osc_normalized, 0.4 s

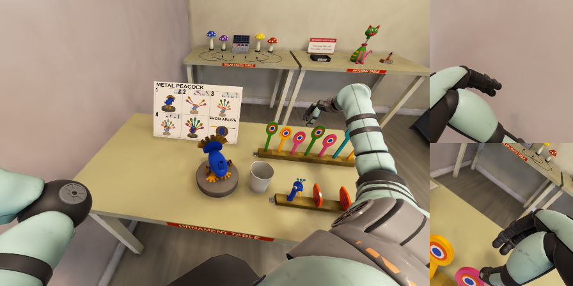R 396 -671 239, 14 19 -97, 81 -59 0, 28, tips 13 19 105, 18 59 106, 4 59 105. L 408 447 570, 94 29 -20, 32 -93 17, 81, tips 13 10 103, 18 -89 104, 3 -89 105. Base. Head -28 43. Camera 66 -42 653, 65 -35 -68, -47 -88 0

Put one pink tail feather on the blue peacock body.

[0.002, 0.001, -0.187, 0.000, 0.000, 0.000, 0.50, 0.000, -0.002, 0.000, 0.000, -0.018, 0.000, 0.000, -0.023, 0.000, 0.000, 0.000, 0.000, 0.000, 0.000, 0.000, -1.00, 0.000, 0.000, 0.000, 0.000, 0.000, 0.000, 0.000, 0.000, 0.000, 0.000, 0.000, 0.000, 0.000, 0.000]
